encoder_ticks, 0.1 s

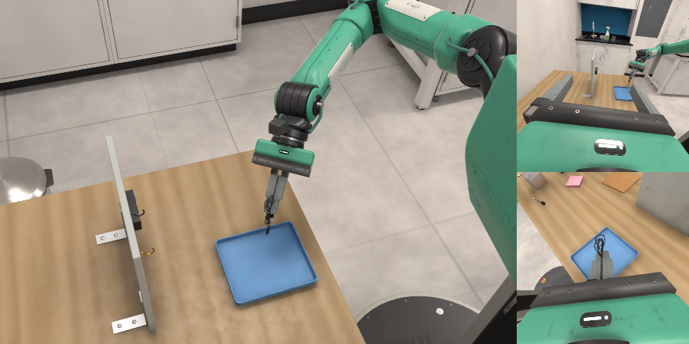R joints 26 70 -43 131 -100 41 -18, 469 -194 122, 35 70 -62, 89 -45 1, 1. L joints 37 28 1 92 110 -87 124, 628 245 311, 13 -99 -7, -99 -13 -9, 110. Torso joints 623. Camera 651 425 985, -15 -63 -76, -98 18 5
2348,2839,1562,3534,910,2510,1848,1,2463,2369,2061,3089,3303,1060,3456,110,623

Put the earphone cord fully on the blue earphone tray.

2332,2816,1544,3517,872,2506,1847,1,2463,2369,2061,3089,3303,1060,3456,110,623
